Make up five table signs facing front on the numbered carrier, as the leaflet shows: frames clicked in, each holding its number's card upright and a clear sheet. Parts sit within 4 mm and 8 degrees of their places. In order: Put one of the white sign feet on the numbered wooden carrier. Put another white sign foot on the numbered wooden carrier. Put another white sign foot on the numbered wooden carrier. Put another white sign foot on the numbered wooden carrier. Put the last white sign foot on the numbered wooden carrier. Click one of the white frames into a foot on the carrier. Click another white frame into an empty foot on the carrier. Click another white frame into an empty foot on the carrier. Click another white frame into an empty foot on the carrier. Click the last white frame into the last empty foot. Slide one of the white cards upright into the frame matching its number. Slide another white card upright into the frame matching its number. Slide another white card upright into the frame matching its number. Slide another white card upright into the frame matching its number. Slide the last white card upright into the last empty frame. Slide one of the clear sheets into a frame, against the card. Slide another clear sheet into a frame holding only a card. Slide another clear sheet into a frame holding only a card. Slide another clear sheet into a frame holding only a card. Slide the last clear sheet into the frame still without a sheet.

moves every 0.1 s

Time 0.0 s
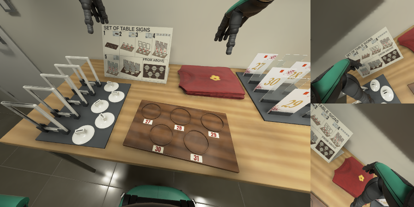C548 R560540354500600500508500600096t515488623i521606624m504606625r487607622l472604602e606538276 L453526362500600500492500400096t515512623i521394624m504394625r487393622l472396602e400525289 E504541

hold
hold
Li501500500r500511501l500502501
Li502500500m501500500r500542494l502524507
Li502500500m502500500r502563467l506554496
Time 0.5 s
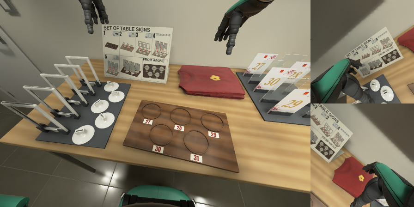C548 R560540354500600500508500600096t515488623i521606624m504606625r487607622l472604602e606538276 L453526362500600500492500400096t515512623i523395624m505394625r487425619l473413608e400525289 E504541

Lr503549448l507560468
Lr502521458l505537455
Ll501510466
hold
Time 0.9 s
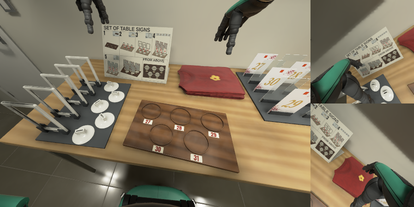C548 R560540354500600499508500600096t515488623i521606624m504606625r487607622l472604602e606538276 L453526362500600500492500400096t515512623i523394624m506394625r490460570l478462564e400525289 E504541

Lr500500498l500498495
Lr500500498l500499497
Ri501500500r500489501l500498501 Lr500500498l501500498
Ri502500500m501500500r500458494l502476507 Lr500500498l501500499
Rm502500500r502437467l506446496
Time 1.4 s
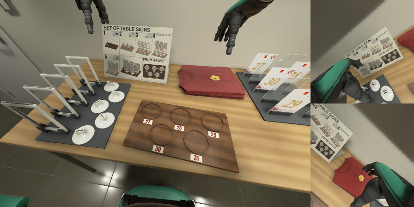C548 R560540354500600499508500600096t515488623i522605624m504606625r487588622l472597606e606538276 L453526362500600500492500400096t515512623i523394624m506394625r490461568l479461560e400525289 E504541

Rm502500500r503451448l507440468
Ri501500500r502479458l505464455 Lr500499499
Rl501490466
hold
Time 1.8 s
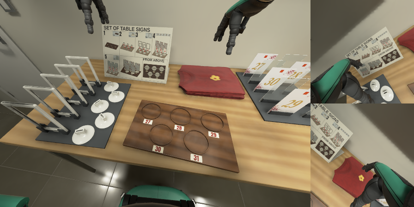C548 R560540354500600500508500600096t515488623i524605624m506606625r490539571l479538566e606538276 L453526362500600500491500400096t515512623i523394624m506394625r490460567l479461560e400525289 E504541

Rr500500498l500501495
R500497499r500500498l500501497e501496498 L500497499
R500490499r500500498l501500498e503484495 L500490499e505499502
R500480498501500500500r500500498l501500499e503472492 L500480498501500500500e509495503
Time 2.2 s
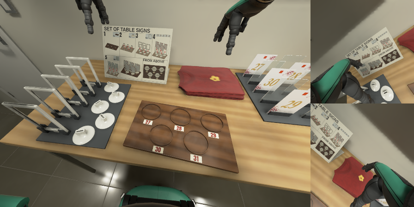C548 R560540354500600499508501600096t515488623i524605624m506606625r490539568l478539560e606537275 L453525363500600500491500400096t515512623i523394624m506394625r490460567l479461560e401526289 E504541

R500473498e502466491 L500474498e511490503
R500469498e500463492 L500469498e511482502
R500471499r500501499e499465494 L500472499e511482502
R500475500e499470495 L500476500e509483501
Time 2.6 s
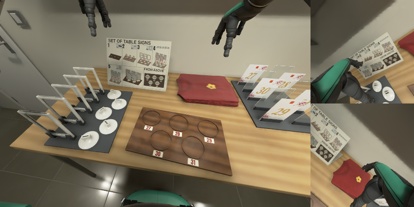C546 R561539358500600500508500600096t515488623i524605624m506606625r490539567l479539560e606533277 L454524366501600501491501400096t515512623i523394624m506394625r490460567l479461560e406531295 E504541

R500481501e499476495 L500481501e507484499
R500480501e499474495 L500479501e507483499
R500478501e499472495 L500478501e508481499
R500476500e499470495 L500477500e508481500
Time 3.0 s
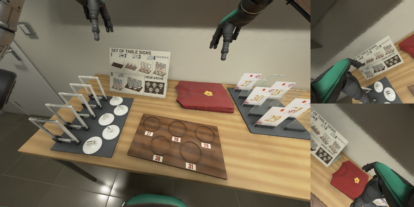C544 R561540361500600500508500600096t515488623i524605624m506606625r490540567l479539560e606531277 L454525369501600501491501400096t515512623i523394624m506394625r490460567l479461560e409533297 E504541

R500480500e499472495 L500480500e508484500
R500486501e501476495 L500486501499500500500e507488500
R500495501499500500500e501486497 Le507497501
hold
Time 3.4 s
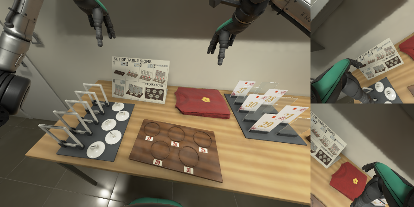C543 R561543364500600500508500600096t515488623i524605624m506606625r490540567l479539560e606532279 L454529372501600500491500400096t515512623i523394624m506394625r490460567l479461560e412538300 E504541

hold
R500499500 L500499500
hold
hold
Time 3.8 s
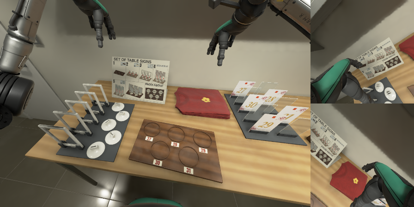C543 R561544364500600499507501600096t515488623i524605624m506606625r490540567l479539560e606532279 L454529372501600500491500400096t515512623i523394624m506394625r490460567l479461560e413539300 E504541

B499499501
B496494505
B491487512
B486479519
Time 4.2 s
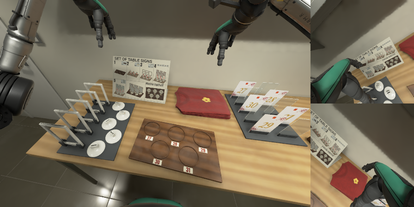C543 R561544364501600499507501600096t515488623i524605624m506606625r490540567l479539560e607532278 L454530372501600500491500400096t515512623i523394624m506394625r490460567l479461560e414539299 E504541

B481472525
B478465530
B475461534
B473458536
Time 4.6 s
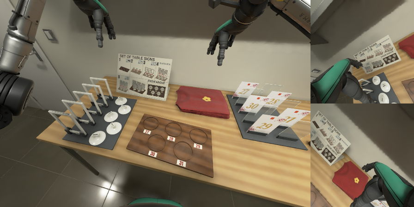C543 R561543364501600499507501600096t515488623i524605624m506606625r490540567l479539560e606532279 L454529372501600500491500400096t515512623i523394624m506394625r490460567l479461560e413539300 E504541

B472457538
B473457538
B474458537
B475461533
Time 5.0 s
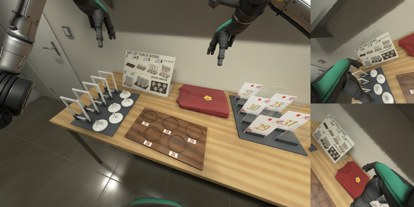C543 R561543364500600499507501600096t515488623i524605624m506606625r490540567l479539560e606532279 L454529372501600500491500400096t515512623i523394624m506394625r490460567l479461560e413539300 E504541

B478466529
B482473524
B487480518
B492488511
